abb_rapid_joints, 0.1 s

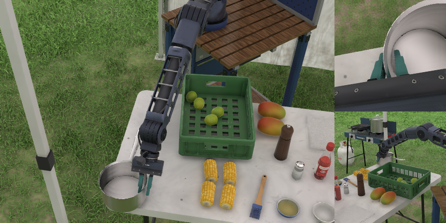R joints -42 73 -9 45 17 27 -18, 1016 623 54, 45 38 -81, 71 -70 7, 19. Camera 1532 1478 1408, -42 -59 -69, -82 58 1
MoveAbsJ [-41.9,73.0,-9.1,45.0,17.2,26.8,-17.8], vmax, fine, tool0;
g_MoveTo 19.2;

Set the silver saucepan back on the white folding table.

MoveAbsJ [-41.9,73.0,-9.1,45.1,17.2,26.8,-17.9], vmax, fine, tool0;
g_MoveTo 23.7;
